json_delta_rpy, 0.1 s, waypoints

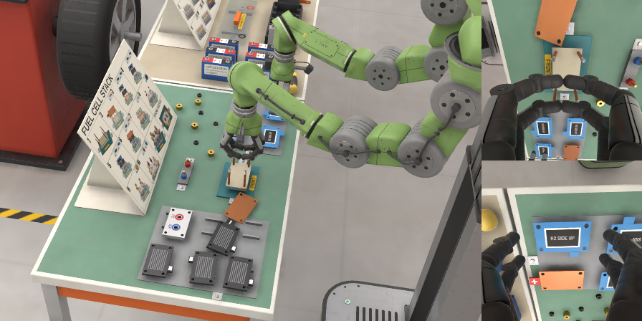R 467 -350 57, 0 0 -100, 1 100 0, 108, tips 18 -62 147, 18 62 147, -18 62 147, -18 -62 147. L 534 -13 108, -2 -1 -100, 100 -1 -2, 0, tips 18 9 131, 18 -6 131, -18 -7 131, -18 7 131. Base. Camera 401 1306 1296, 8 -73 -67, -99 -15 5

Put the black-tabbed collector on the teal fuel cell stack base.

{"right": {"position": {"x": 3.1, "y": 1.0, "z": -21.5}, "rotation": {"roll": -0.1, "pitch": 0.1, "yaw": 0.4}, "thumb": {"thumb_x": 0.0, "thumb_y": 0.3, "thumb_z": 0.5}, "index": {"index_x": 0.0, "index_y": 0.0, "index_z": -0.1}, "middle": {"middle_x": 0.0, "middle_y": 0.0, "middle_z": -0.1}, "ring": {"ring_x": 0.0, "ring_y": 0.0, "ring_z": -0.1}}, "left": {"position": {"x": -7.1, "y": 34.7, "z": -0.6}, "rotation": {"roll": -0.6, "pitch": -0.9, "yaw": -5.8}, "grip": 0.30, "thumb": {"thumb_x": 0.0, "thumb_y": 20.3, "thumb_z": 0.2}, "index": {"index_x": 0.0, "index_y": -22.8, "index_z": -0.4}, "middle": {"middle_x": 0.0, "middle_y": -22.5, "middle_z": -0.6}, "ring": {"ring_x": 0.0, "ring_y": 22.0, "ring_z": -0.6}}, "base": {"forward": 0.6, "left": 0.5, "turn_left": 0.0}}
